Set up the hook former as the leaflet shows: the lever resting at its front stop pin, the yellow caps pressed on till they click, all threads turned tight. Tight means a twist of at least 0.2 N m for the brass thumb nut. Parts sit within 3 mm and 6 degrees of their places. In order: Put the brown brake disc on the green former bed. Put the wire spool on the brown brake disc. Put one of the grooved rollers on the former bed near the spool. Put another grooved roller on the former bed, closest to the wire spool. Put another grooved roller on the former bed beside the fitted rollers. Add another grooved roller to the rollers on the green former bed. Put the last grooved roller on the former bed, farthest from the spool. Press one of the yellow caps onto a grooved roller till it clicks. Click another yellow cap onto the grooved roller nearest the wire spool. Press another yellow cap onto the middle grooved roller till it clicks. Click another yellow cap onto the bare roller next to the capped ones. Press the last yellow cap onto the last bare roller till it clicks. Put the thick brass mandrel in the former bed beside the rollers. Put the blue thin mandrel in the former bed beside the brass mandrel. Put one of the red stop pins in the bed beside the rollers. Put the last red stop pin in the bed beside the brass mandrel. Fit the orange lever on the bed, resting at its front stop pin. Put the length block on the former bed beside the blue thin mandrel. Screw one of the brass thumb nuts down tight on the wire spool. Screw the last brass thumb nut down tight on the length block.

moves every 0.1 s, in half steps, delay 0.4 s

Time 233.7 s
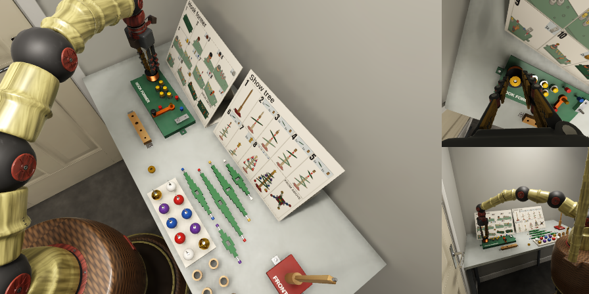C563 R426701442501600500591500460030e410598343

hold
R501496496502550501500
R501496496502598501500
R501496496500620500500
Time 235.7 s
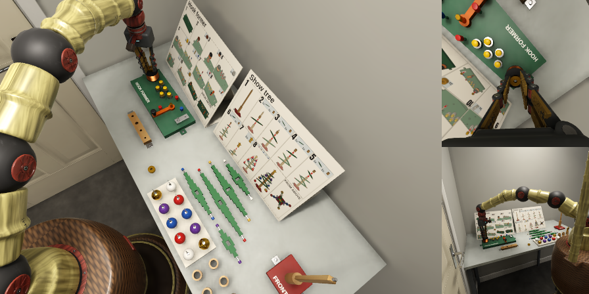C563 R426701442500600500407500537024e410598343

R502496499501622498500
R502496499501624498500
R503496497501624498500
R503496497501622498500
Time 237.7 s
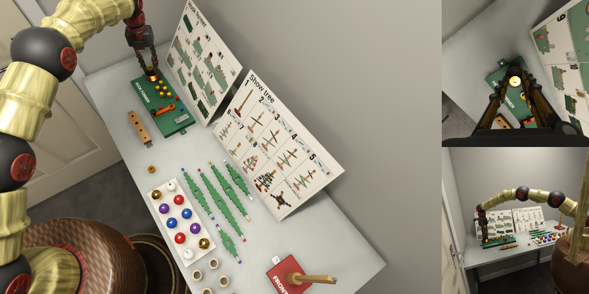C563 R426701442501600501600499510033e410597342

R499496496500378500500
R499496496500378500500
R499496496500378500500
R501494496500380500500
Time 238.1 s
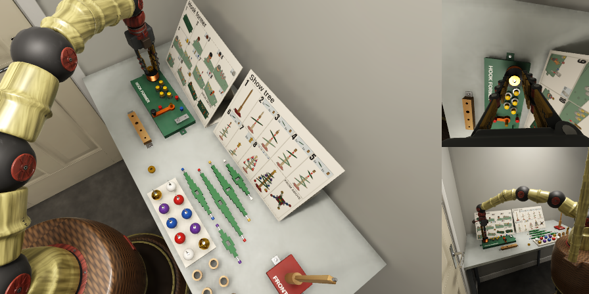C563 R426701442501600501557499582033e410597342

R501496496500380500500
R501496496500378500500
R499496496500378500500
R499496496500378500500
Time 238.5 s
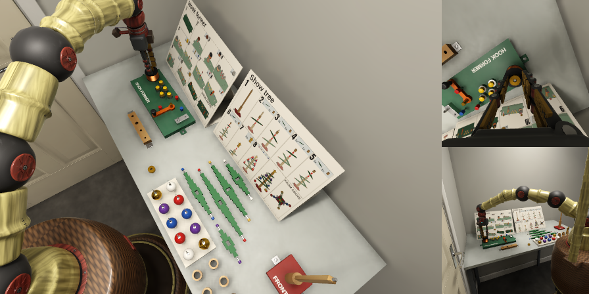C563 R426701442501600501472499596033e410597342

R499494496500378500500
R499496496500378500500
R501496498500378500500
R501496498500378500500
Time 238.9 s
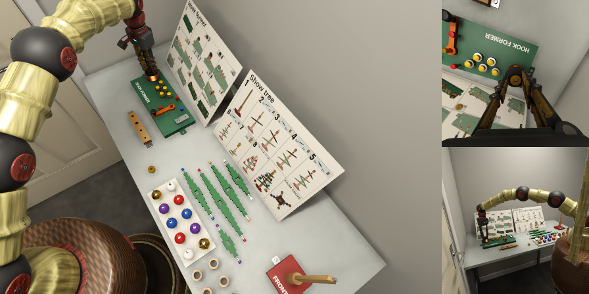C563 R426701442500600501408500539033e410597342

R499496496500380500500
R499496496500380500500
R499496496500378500500
R499494496500378500500
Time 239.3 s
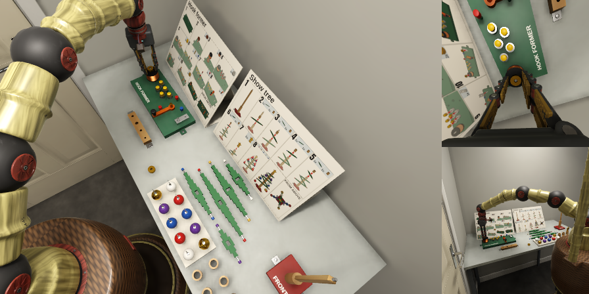C563 R426701442500600501412500453033e410598343

R499496496502378501500
R499494496502378501500
R501496496500378500500
R501496498500378500500
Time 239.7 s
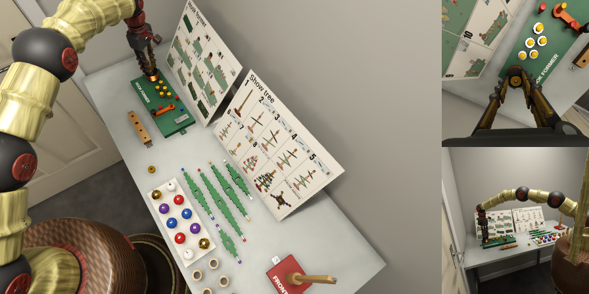C563 R426701442500600500480500402033e410598343

R499496498500386500467
R499496496500420500500
R499494496500458500500
hold
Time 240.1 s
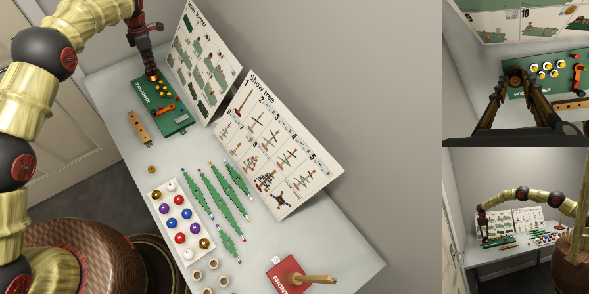C563 R426701442500600500564500423033e410598343

R501496496502496501500
R502496494
hold
hold
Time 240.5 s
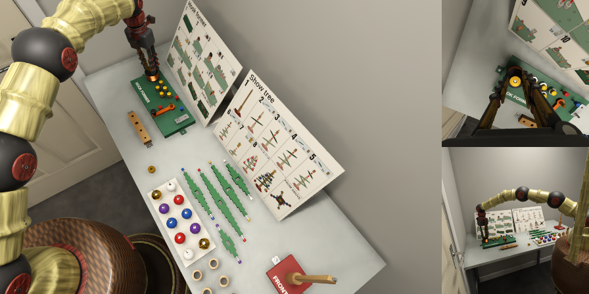C563 R426701442501600500593499463028e410598343

hold
R502496494500550500500
R502496494500600500500
R502496494500624500500
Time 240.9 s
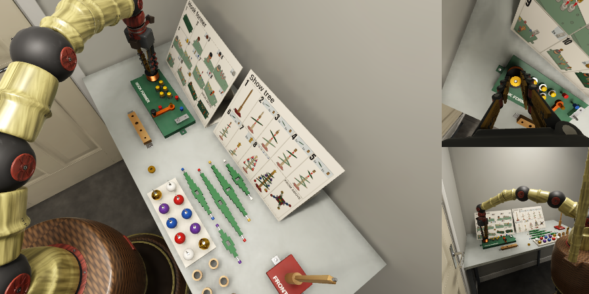C563 R426701442500600501593500463024e410597342

R501496496500626500500
R501496496500624500500
R499496496500622500500
R499496496500622500500
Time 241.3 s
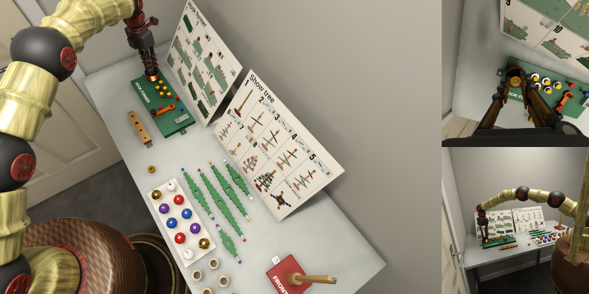C563 R426701442500600501568500426024e410597342

R499496496500622500500
R499496498500624500500
R499496498500624500500
R501496498500622500500
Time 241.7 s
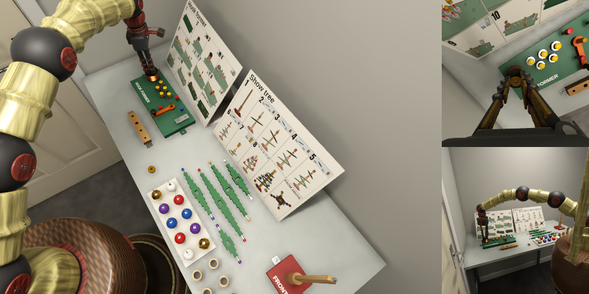C563 R426701442500600501484501401024e410597342

R501496498502622501500
R500496500502624499500
R500496500502624499500
R500496500502622499500
